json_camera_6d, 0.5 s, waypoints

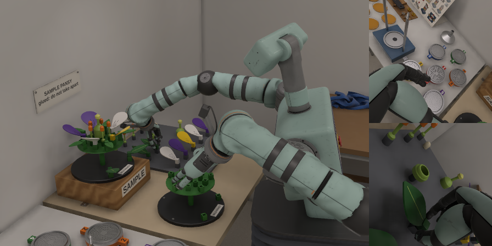R -113 88 1961, 19 92 33, 42 -38 83, 13, tips 12 22 104, 13 57 106, 5 36 62. L 12 99 1150, -16 9 98, 62 -77 17, 81, tips 13 10 103, 18 -89 104, 3 -89 105. Base. Camera 1680, -3 -91 -41
{"right": {"position": [-0.113, 0.088, 1.961], "rotation": [-0.889, 0.019, 0.457, 0.415, -0.383, 0.825], "gripper": 0.013, "thumb": [0.012, 0.022, 0.104], "index": [0.013, 0.057, 0.106], "middle": [0.005, 0.036, 0.062]}, "left": {"position": [0.012, 0.099, 1.150], "rotation": [-0.771, -0.633, -0.066, 0.617, -0.769, 0.169], "gripper": 0.081, "thumb": [0.013, 0.010, 0.103], "index": [0.018, -0.089, 0.104], "middle": [0.003, -0.089, 0.105]}, "base": [0.000, 0.000, 0.000]}

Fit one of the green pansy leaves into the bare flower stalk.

{"right": {"position": [-0.112, 0.091, 1.961], "rotation": [-0.887, 0.014, 0.462, 0.423, -0.380, 0.823], "gripper": 0.008, "thumb": [0.012, 0.025, 0.104], "index": [0.013, 0.052, 0.106], "middle": [0.006, 0.036, 0.063]}, "left": {"position": [0.012, 0.100, 1.150], "rotation": [-0.770, -0.635, -0.067, 0.619, -0.768, 0.166], "gripper": 0.081, "thumb": [0.013, 0.010, 0.103], "index": [0.018, -0.089, 0.104], "middle": [0.003, -0.089, 0.105]}, "base": [0.000, 0.000, 0.000]}
